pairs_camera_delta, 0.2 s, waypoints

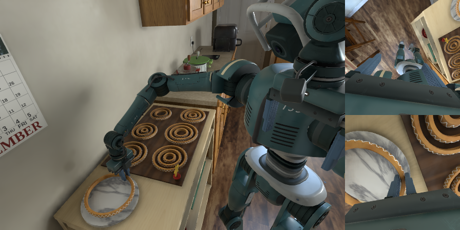R -210 274 850, 9 84 53, 53 -49 69, 15. L 228 49 352, 7 85 53, -43 -45 78, 110. Base. Camera 715, -7 -85 -53

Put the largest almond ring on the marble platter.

R: position x=+0 y=+1 z=+2 rotation rx=-0.1 ry=-0.1 rz=+0.2 grip=-6 | L: position x=+0 y=+0 z=+0 | base forward=+0 left=+0 turn_left=+0.0
